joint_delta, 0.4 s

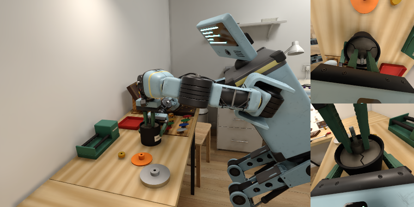R joints 108 -4 -84 63 -66 26 -45, 569 262 51, 9 93 -35, 100 -10 0, 103. L joints -33 137 70 91 106 -86 -51, 569 263 102, 0 0 -100, 99 -10 0, 25. Torso joints 294. Base. Camera 264 1026 479, 32 -89 -32, -95 -31 -6

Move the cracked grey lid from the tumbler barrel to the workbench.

R500499501498501500500499 L537509509477529460488475
